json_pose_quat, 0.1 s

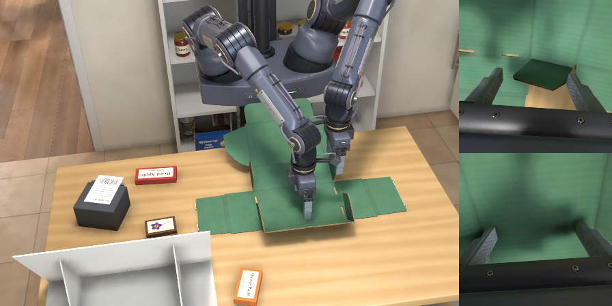R 582 8 15, 0 0 -100, 100 0 0, 110. L 499 120 83, -2 0 -100, -100 0 2, 89. Base. Camera 1828 -299 1218, -78 7 -62, 13 99 -5
{"right": {"position": [0.582, 0.008, 0.015], "rotation": [0.000, -0.708, -0.706, -0.001], "gripper": 0.110}, "left": {"position": [0.499, 0.120, 0.083], "rotation": [0.007, 0.708, -0.706, -0.006], "gripper": 0.089}, "base": [0.000, 0.000, 0.000]}

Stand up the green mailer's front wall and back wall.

{"right": {"position": [0.580, 0.007, -0.003], "rotation": [-0.001, -0.707, -0.708, -0.001]}, "left": {"position": [0.520, 0.121, 0.091], "rotation": [0.000, 0.708, -0.707, 0.001], "gripper": 0.077}}
